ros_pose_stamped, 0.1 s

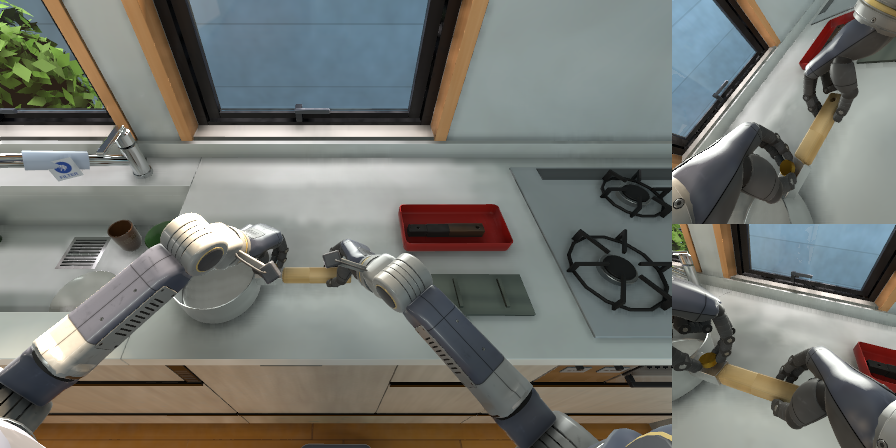R 477 12 62, 2 48 -88, 100 -3 1, 23, tips 15 28 124, 24 66 125, 6 66 125, -10 43 56, -22 42 51. L 476 133 91, 0 1 -100, -89 46 0, 16, tips 16 -31 124, 23 -61 125, 6 -62 125, -10 -43 56, -22 -42 50. Base. Camera 109 1 672, 64 0 -77, 0 -100 0
right_pose: {position: {x: 0.4774, y: 0.0117, z: 0.0623}, orientation: {x: -0.695, y: -0.675, z: -0.182, w: 0.171}}
right_gripper: {position: 0.0226}
right_thumb: {thumb_x: 0.0147, thumb_y: 0.0285, thumb_z: 0.1240}
right_index: {index_x: 0.0238, index_y: 0.0658, index_z: 0.1249}
right_middle: {middle_x: 0.0057, middle_y: 0.0663, middle_z: 0.1248}
right_ring: {ring_x: -0.0100, ring_y: 0.0431, ring_z: 0.0560}
right_little: {little_x: -0.0219, little_y: 0.0416, little_z: 0.0511}
left_pose: {position: {x: 0.4758, y: 0.1332, z: 0.0910}, orientation: {x: -0.519, y: 0.855, z: 0.003, w: 0.001}}
left_gripper: {position: 0.0160}
left_thumb: {thumb_x: 0.0157, thumb_y: -0.0309, thumb_z: 0.1239}
left_index: {index_x: 0.0235, index_y: -0.0615, index_z: 0.1247}
left_middle: {middle_x: 0.0058, middle_y: -0.0623, middle_z: 0.1253}
left_ring: {ring_x: -0.0100, ring_y: -0.0427, ring_z: 0.0559}
left_little: {little_x: -0.0217, little_y: -0.0416, little_z: 0.0505}
base: {forward: 0.0000, left: 0.0000, turn_left: 0.000}

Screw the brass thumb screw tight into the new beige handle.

right_pose: {position: {x: 0.4776, y: 0.0120, z: 0.0622}, orientation: {x: -0.695, y: -0.674, z: -0.182, w: 0.172}}
right_gripper: {position: 0.0076}
right_thumb: {thumb_x: 0.0159, thumb_y: 0.0494, thumb_z: 0.1171}
right_index: {index_x: 0.0226, index_y: 0.0559, index_z: 0.1221}
right_middle: {middle_x: 0.0054, middle_y: 0.0559, middle_z: 0.1209}
right_ring: {ring_x: -0.0101, ring_y: 0.0434, ring_z: 0.0557}
right_little: {little_x: -0.0215, little_y: 0.0417, little_z: 0.0512}
left_pose: {position: {x: 0.4749, y: 0.1338, z: 0.0893}, orientation: {x: -0.326, y: 0.945, z: 0.003, w: 0.001}}
left_gripper: {position: 0.0007}
left_thumb: {thumb_x: 0.0166, thumb_y: -0.0505, thumb_z: 0.1169}
left_index: {index_x: 0.0224, index_y: -0.0533, index_z: 0.1218}
left_middle: {middle_x: 0.0059, middle_y: -0.0522, middle_z: 0.1202}
left_ring: {ring_x: -0.0104, ring_y: -0.0422, ring_z: 0.0557}
left_little: {little_x: -0.0210, little_y: -0.0409, little_z: 0.0510}
base: {forward: -0.0001, left: 0.0001, turn_left: 0.000}
